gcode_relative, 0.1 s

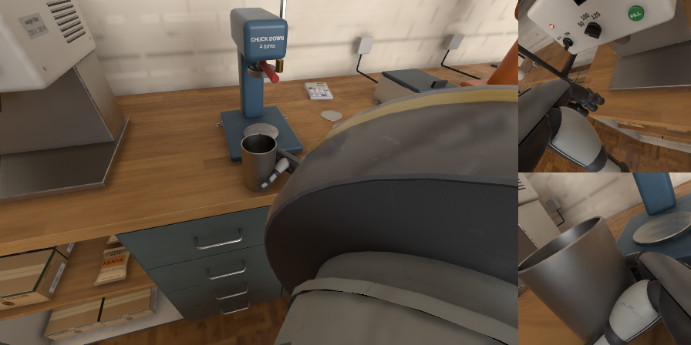R 416 -408 40, 66 67 -34, 71 -70 0, 81, tips 10 -13 102, 19 91 102, 3 91 102, -12 92 100, -24 96 80. L 597 -14 309, 0 0 -100, -100 0 0, 81, tips 13 10 103, 18 -89 104, 3 -90 105, -11 -90 102, -24 -88 86. Camera 201 -71 402, 38 -63 -68, -85 -52 0

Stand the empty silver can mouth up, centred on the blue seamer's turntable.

T1 M100 (thumb) 0.3 1.1 0.1
T1 M100 (index) 0.2 -2.4 0.6
T1 M100 (middle) -0.5 -1.9 0.0
T1 M100 (ring) 0.5 -1.4 0.5
